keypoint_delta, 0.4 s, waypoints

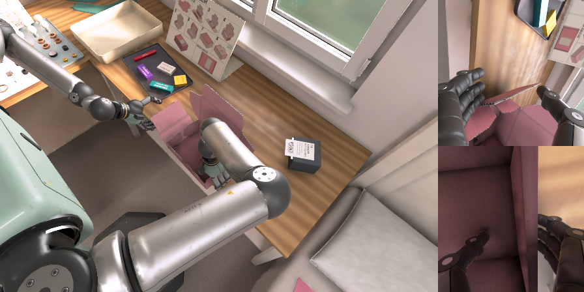R 5 894 364, 6 100 -1, 65 -5 -76, 68, tips 0 -43 145, 23 43 147, 0 44 147, -23 43 147. L -240 809 602, 52 70 48, 39 -70 60, 80, tips 0 49 145, 23 -48 147, 0 -48 147, -23 -50 146. Base. Camera 1696, 3 87 49, 100 -3 0

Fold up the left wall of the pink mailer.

R497515503500506501516494480t500487501i500501500m500500500r500500500 L524478481500498503496503496t500500500m500500500r500504500 B500500500
